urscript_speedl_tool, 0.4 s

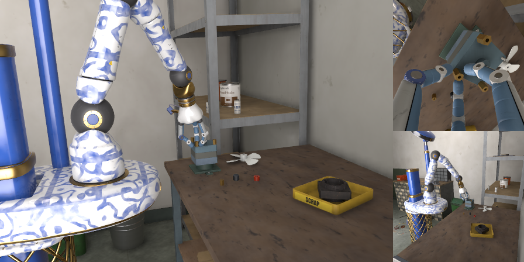R -15 303 1205, 15 96 25, 91 -23 33, 22, tips 0 -19 147, 16 9 147, -17 9 147. Base. Camera 420, -1 21 98, 100 5 0

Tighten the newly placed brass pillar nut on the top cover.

speedl(in_tool([-0.001, -0.003, 0.000, 0.00, 0.00, -2.16]), a=5)
rq_move(216)
set_thumb([0.000, 0.000, 0.000])
set_index([0.000, 0.000, 0.000])
set_middle([0.000, 0.000, 0.000])
set_base([0.000, 0.000, 0.000])
